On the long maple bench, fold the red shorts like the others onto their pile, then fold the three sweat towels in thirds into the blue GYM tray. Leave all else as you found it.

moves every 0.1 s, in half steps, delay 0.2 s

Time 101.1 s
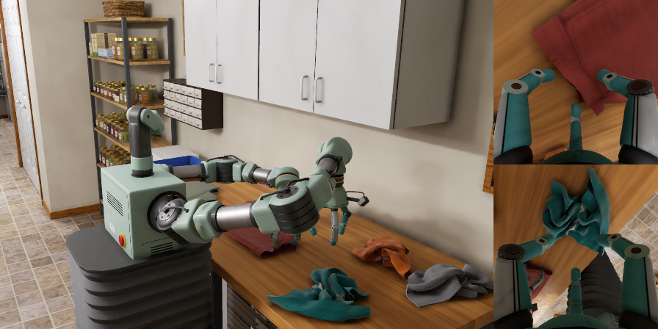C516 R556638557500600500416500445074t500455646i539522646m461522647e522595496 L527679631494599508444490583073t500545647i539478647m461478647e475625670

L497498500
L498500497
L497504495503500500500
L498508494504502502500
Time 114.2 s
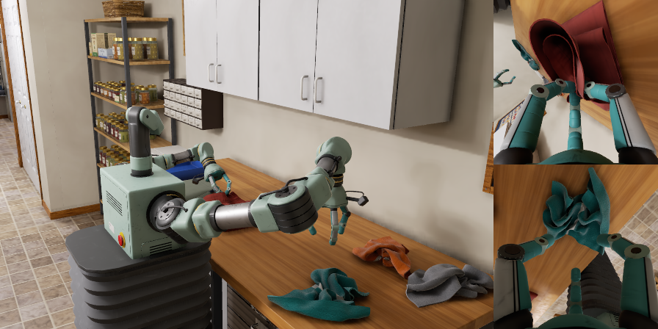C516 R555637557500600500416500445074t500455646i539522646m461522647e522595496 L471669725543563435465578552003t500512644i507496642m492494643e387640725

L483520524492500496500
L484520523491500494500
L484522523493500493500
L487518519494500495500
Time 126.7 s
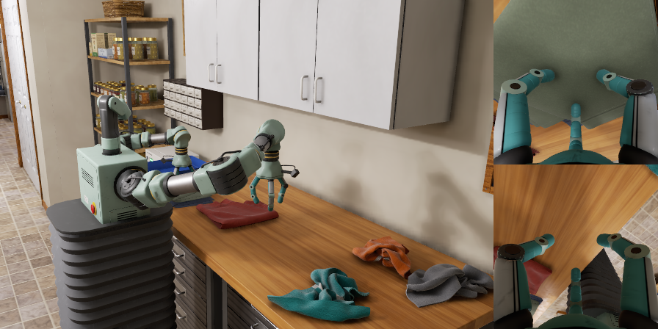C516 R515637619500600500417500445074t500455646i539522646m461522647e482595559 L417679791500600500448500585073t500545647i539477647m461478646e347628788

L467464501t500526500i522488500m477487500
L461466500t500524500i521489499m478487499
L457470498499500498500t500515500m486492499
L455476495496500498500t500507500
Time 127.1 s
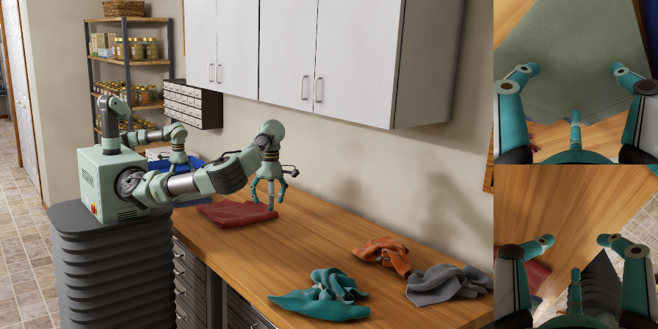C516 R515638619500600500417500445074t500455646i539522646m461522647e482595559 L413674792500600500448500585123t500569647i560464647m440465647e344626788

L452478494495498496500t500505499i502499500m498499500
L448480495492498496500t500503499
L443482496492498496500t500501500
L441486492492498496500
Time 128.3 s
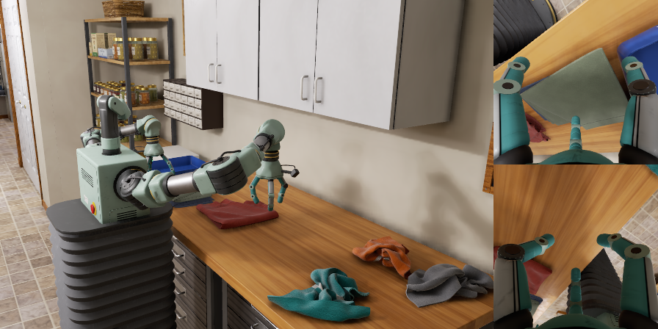C516 R515637619500600500417500445074t500455646i539522646m461522647e482595559 L386666789507599490446513583142t500582647i571459646m429459646e314623781

L485524496
L492516496
L496506498
hold
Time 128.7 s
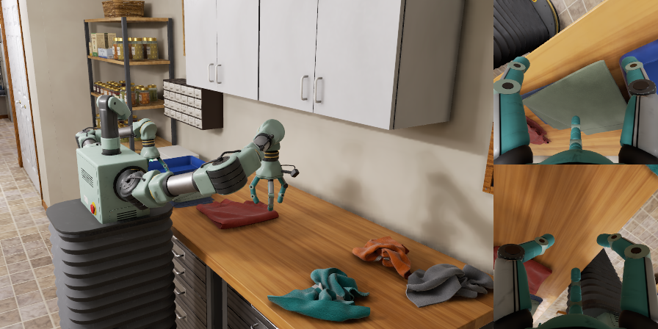C516 R515637619500600500417500445074t500455646i539522646m461522647e482595559 L381670788508599488446515583142t500582647i571459646m429459646e309623779

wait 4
L499500498
L499504498
L499508498
L499510498
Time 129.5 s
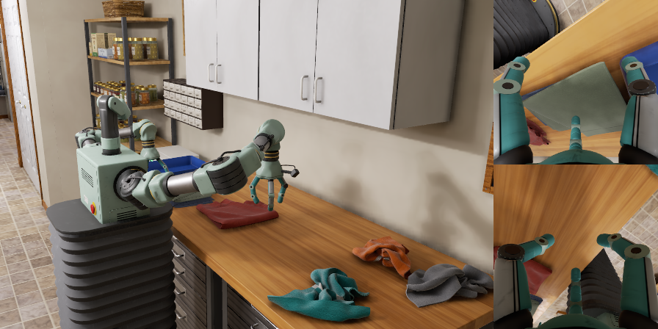C516 R515637620500600500417500445074t500455646i539522646m461522647e482595559 L381671788508599488446515583142t500582647i571459646m429459646e308623779

L499510498
L500510497
L500510497
L500512497
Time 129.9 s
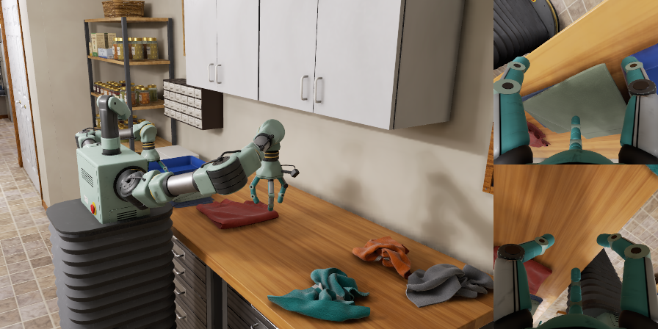C516 R515637620500600500417500445074t500455646i539522646m461522647e482595559 L381673788508599488446515583142t500582647i571459646m429459646e308623779

L499512498
L499510498
L498510497
L498510497
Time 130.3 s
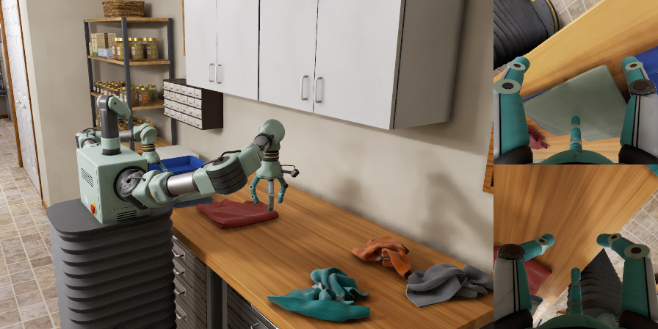C516 R515637620500600500417500445074t500455646i539522646m461522647e482595559 L382676788508599488446515583142t500582647i571459646m429459646e308623779

L499510498
L499508498
hold
L499502498
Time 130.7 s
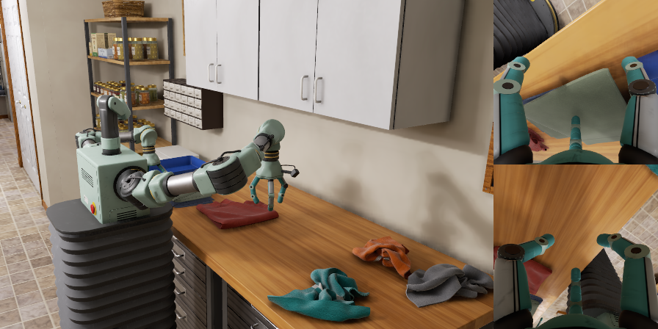C516 R515637619500600500417500445074t500455646i539522646m461522647e482595559 L382678788508599488446515583142t500582647i571459646m429459646e308624778

hold
L499498498
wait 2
L502496499
L504496499
L509496499
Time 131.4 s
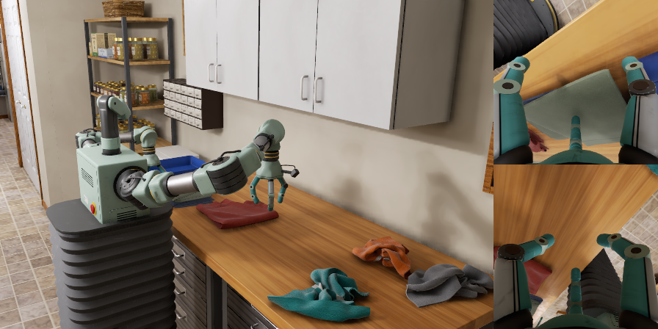C516 R515637620500600500417500445074t500455646i539522646m461522647e482595559 L382679788508599488446515583142t500582647i571459646m429459646e308624778

L510498498
L512498496500498500500
L512498496
L512498496
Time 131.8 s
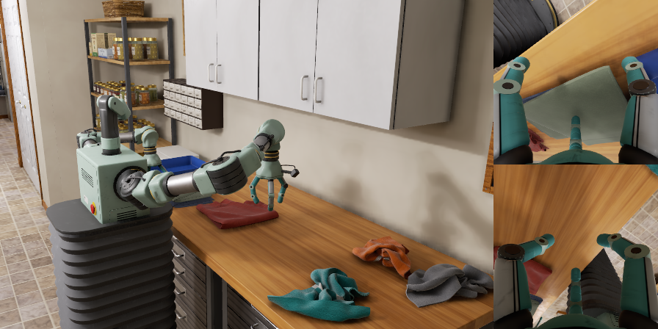C516 R515637620500600500417500445074t500455646i539522646m461522647e482595559 L383679788508599488446515583142t500582647i571459646m429459646e310624779

L512498496
L511496495t500500499
L511496495
L510498493
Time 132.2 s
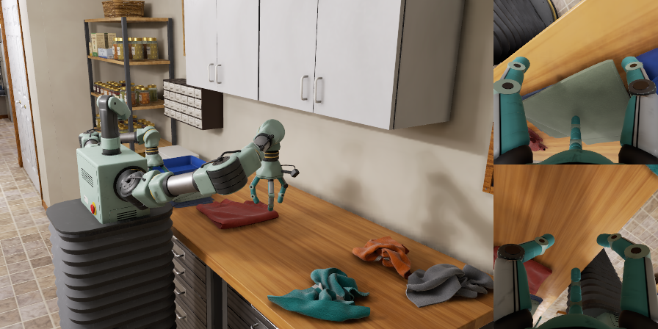C516 R515637619500600500417500445074t500455646i539522646m461522647e482595559 L386679787508599488445515582142t500582647i571459646m429459646e312625780

L511498492
L511498492t500498501
L511498492
L510498490t500497502
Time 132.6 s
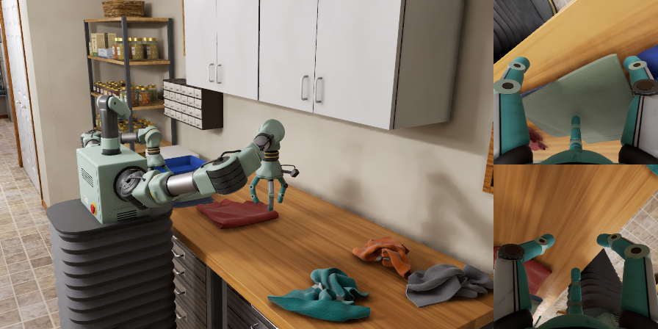C516 R515637620500600500417500445074t500455646i539522646m461522647e482595559 L388679787508599488445515582142t500584645i571459646m429459646e314625781

L510496490
L510498490
L510498490t500496502
L508498490
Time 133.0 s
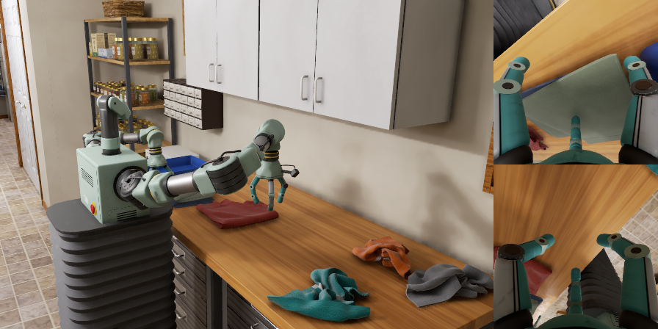C516 R515637620500600500417500445074t500455646i539522646m461522647e482595559 L390679785508599488445514582142t500584646i571459646m429459646e316626782

L504498492
hold
hold
Lt500496501
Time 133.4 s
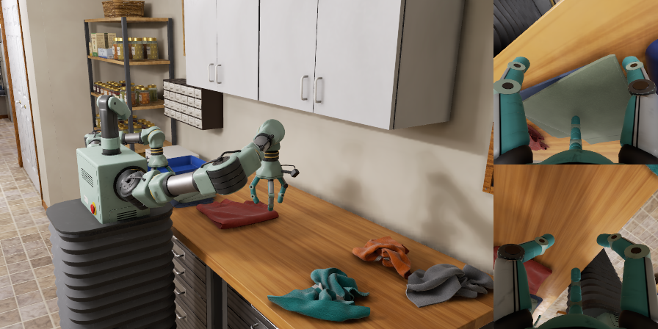C516 R515637620500600500417500445074t500455646i539522646m461522647e482595559 L392679784508599488445514582142t500583647i571459646m429459646e317626782

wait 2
L500498500
L502498503499502498500
L503500508
L505500511
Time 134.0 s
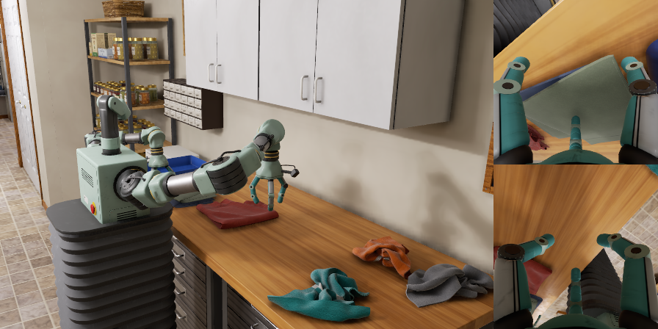C516 R515637620500600500417500445074t500455646i539522646m461522647e482595559 L392679784508599488445514582142t500581647i571459646m429459646e317626782

L505500511
L504498509t500499500
L506498508t500501499
L506496508t500503499
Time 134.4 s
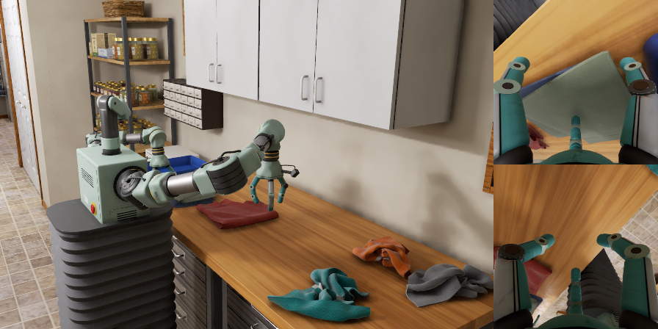C516 R515637620500600500417500445074t500455646i539522646m461522647e482595559 L393679786508599488446515583142t500579648i571459646m429459646e318626783

L507496510
L507498510
L507498510
L507498507
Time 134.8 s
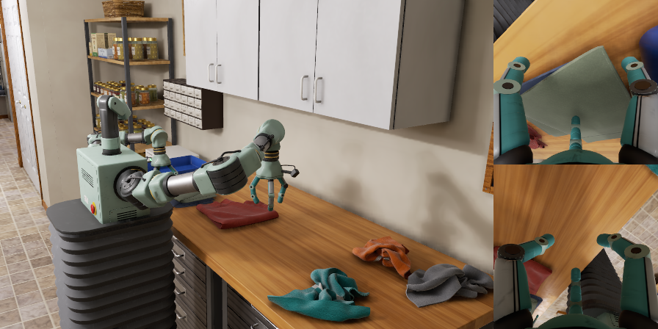C516 R515637619500600500417500445074t500455646i539522646m461522647e482595559 L394679788508599487446515583142t500582647i571459646m429459646e320627783

L507498507
L509498506
L509498506
L509496506
